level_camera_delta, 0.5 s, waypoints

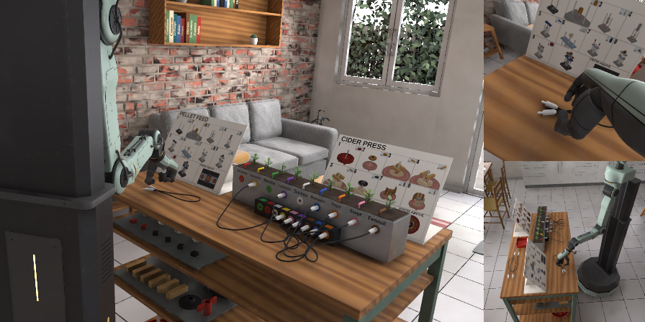R -300 578 1634, -28 94 20, 63 3 78, 12, tips 22 34 129, 24 78 131, 8 52 90, -13 48 79. Base. Camera 1468, 2 28 96, 100 -5 0

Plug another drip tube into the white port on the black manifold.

R490531531494501512501t500500500i500500500m500500500r500500500 B500500500
